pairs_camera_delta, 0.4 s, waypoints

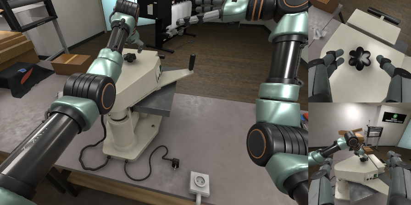R 113 -268 455, -84 -22 50, 50 -66 56, 126, tips 0 -75 145, 12 73 147, -12 74 147. L -121 -246 738, -13 24 96, 97 -15 17, 79, tips 0 50 146, 12 -46 146, -12 -46 146. Camera 775, 0 -75 -66

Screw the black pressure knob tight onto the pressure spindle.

R: position x=+0 y=+0 z=+0 rotation rx=+0.0 ry=+0.0 rz=+0.0 thumb thumb_x=+0 thumb_y=+0 thumb_z=+0 index index_x=+0 index_y=+0 index_z=+0 middle middle_x=+0 middle_y=-1 middle_z=+0 | L: position x=+0 y=+17 z=+15 rotation rx=+0.0 ry=-0.5 rz=-0.3 grip=-17 thumb thumb_x=+0 thumb_y=-8 thumb_z=+0 index index_x=+0 index_y=+5 index_z=+0 middle middle_x=+0 middle_y=+6 middle_z=+0
